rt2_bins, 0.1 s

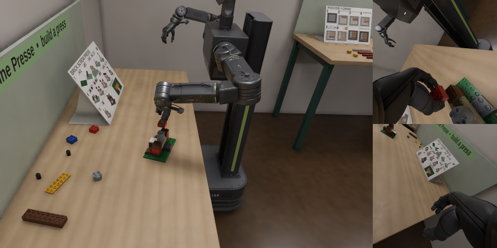R 310 -439 202, 0 0 -100, 82 57 0, 40, tips 13 13 105, 20 65 105, 5 65 105, -9 34 55, -18 33 50. L 345 379 105, 22 3 -98, 27 96 9, 26, tips 13 -20 104, 19 -58 105, 6 -59 105, -9 -35 47, -18 -35 43. Base. Camera 361 1317 737, -10 -82 -56, -99 7 8

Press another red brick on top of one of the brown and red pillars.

0 128 128 128 128 128 128 129 128 128 128 128 128 128 128 128 128 128 128 128 128 128 128 127 128 127 128 128 127 221 128 128 128 128 128 128 128 128 128 128 128 128 128 128 128 128 128 128
